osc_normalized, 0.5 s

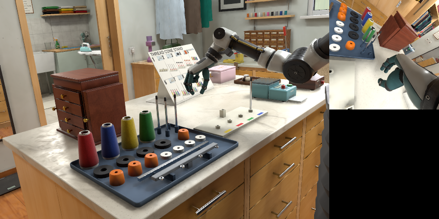R 597 -363 130, 10 2 -99, 80 60 9, 25, tips 15 27 124, 24 67 125, 6 67 125, -10 41 66, -22 39 60. Base. Camera 181 734 416, 44 -85 -29, -89 -44 -7

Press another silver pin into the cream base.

[0.246, 0.631, -0.114, 0.105, 0.060, -0.209, 0.48, 0.000, 0.000, 0.000, 0.000, 0.000, 0.000, 0.000, 0.000, 0.000, 0.000, 0.000, 0.000, 0.000, 0.000, 0.000, 0.000, 0.000, 0.000]
